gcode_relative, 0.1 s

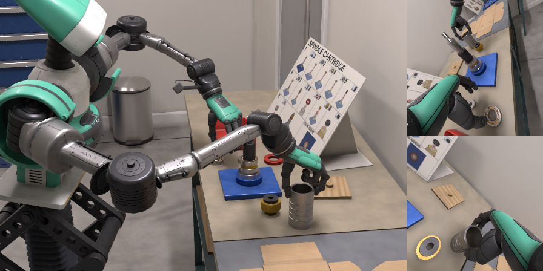R 647 -98 93, 0 0 -100, 92 39 0, 51, tips 15 13 125, 25 79 126, 6 79 125, -10 43 56, -22 42 51. L 431 209 66, 1 0 -100, -74 67 -1, 63, tips 15 -8 125, 24 -86 126, 6 -85 125, -10 -40 66, -21 -39 59. Camera 600 -1528 875, -12 91 -41, 99 12 -2

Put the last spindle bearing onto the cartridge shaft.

T1 G91 G1 X0.0 Y0.0 Z0.0 A0.0 B0.0 C0.0 S35.7
T2 G91 G1 X-6.4 Y3.6 Z-4.9 A0.2 B0.1 C-0.8 S63.4
